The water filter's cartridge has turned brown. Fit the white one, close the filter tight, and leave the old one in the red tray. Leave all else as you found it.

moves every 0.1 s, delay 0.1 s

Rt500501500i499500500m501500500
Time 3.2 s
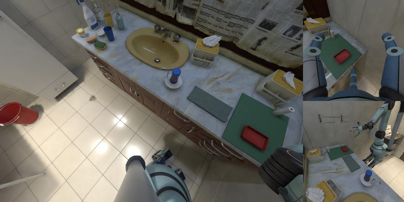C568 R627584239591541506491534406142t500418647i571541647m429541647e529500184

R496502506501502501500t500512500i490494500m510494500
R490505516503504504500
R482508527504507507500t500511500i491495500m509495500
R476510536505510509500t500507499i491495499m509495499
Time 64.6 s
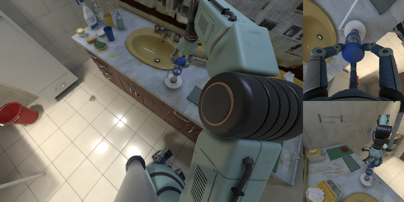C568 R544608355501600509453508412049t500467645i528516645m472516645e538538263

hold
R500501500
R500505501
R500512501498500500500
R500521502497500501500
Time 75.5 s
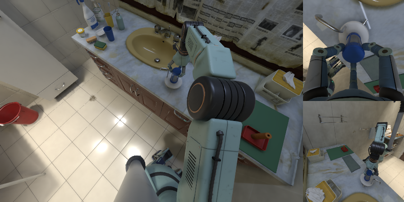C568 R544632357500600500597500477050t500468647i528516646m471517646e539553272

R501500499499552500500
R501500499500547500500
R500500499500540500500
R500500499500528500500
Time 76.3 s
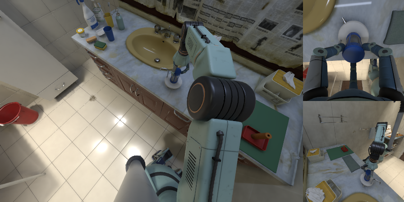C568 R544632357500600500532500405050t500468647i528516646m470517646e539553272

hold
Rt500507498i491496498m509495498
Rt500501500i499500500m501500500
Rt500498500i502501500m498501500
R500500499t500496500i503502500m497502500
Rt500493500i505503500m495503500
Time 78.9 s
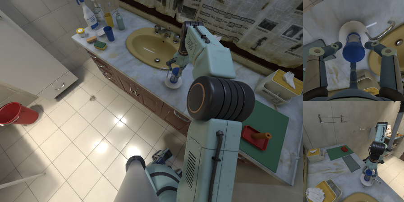C568 R544632357500600500489500599064t500460647i535520647m465520647e539554272

R500500500500445501500
R500500500501444500500
R500500500501444500500
R500500500500446500500
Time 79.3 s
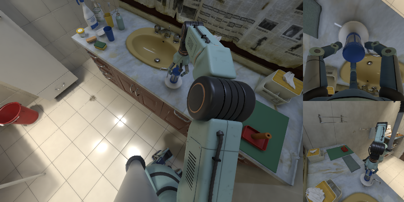C568 R544632357500600500419500558064t500460647i535520647m465520647e539553272

R500500500500445500500
R500500500501445500500
R500500500501445500500
R500500500500444500500
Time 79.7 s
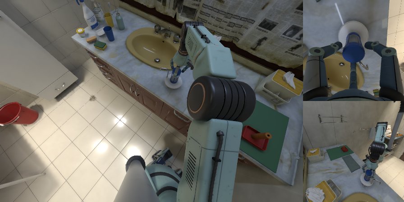C568 R544632357500600500402500479064t500460647i535520647m465520647e539553272

R500500500500445500500
R500500500500451500500t500506500i496498500m505498500
R500500500501462500500
Rt500506500i496497500m505498500
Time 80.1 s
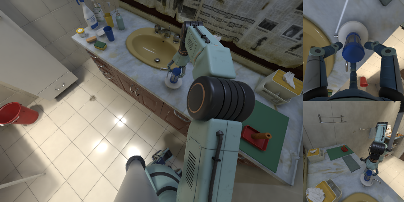C568 R544632357500600500443500418060t500462647i533519647m467519647e539553272

R500500500500503500500t500506500i496497500m505497500
R500500500500523500500t500501500i496497500m505497500
R500500500500539500500i495498500m500499500
R500500500499549500500t500505498i495498498m504497498
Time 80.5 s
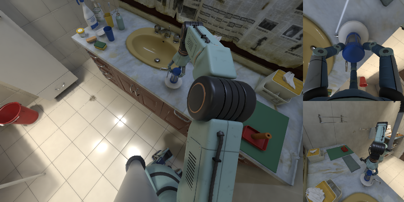C568 R544632357500600500433501426053t500466647i530517647m471518647e539553272

R500500500499552500500t500512496i489495496m511493496
R500501500500552500500t500516495i484491494m518489493
R500500500500552500500i483490493
R500500500499551500500
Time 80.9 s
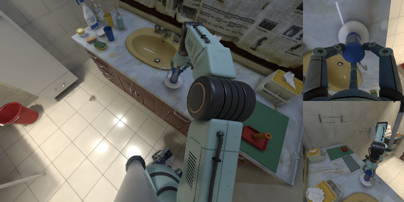C568 R544632357500600500400500494050t500468646i529516646m471517646e539553272

R500500500499553500500
R500500500500553500500
R500500500500552500500i483491494
R500500500499552500500
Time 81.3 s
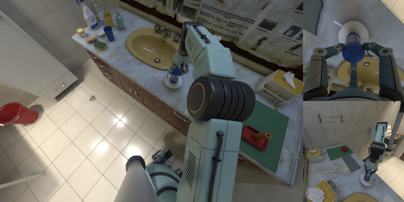C568 R544632357500600500426500567050t500468646i529516646m472517646e539553272

R500500500499552500500
R500500500500552500500
R500500500500552500500
R500500500499552500500
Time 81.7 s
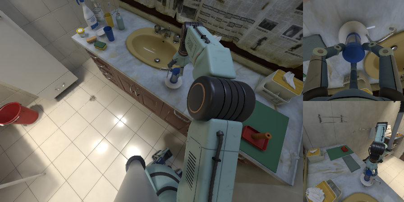C568 R543632357500600500494500600050t500468646i529516646m472517646e539553272

R501500500499552500500
R501500500500552500500
R500500500500552500500
R500500500499552500500
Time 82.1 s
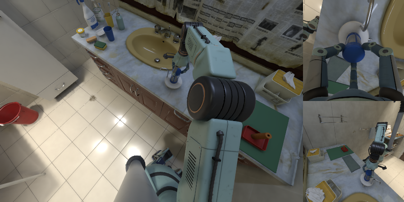C568 R544633357500600500566500575050t500468647i529516646m472517646e539553272

R501500500499552500500
R501500500500552500500
R500500500500552500500
R500500500500553500500
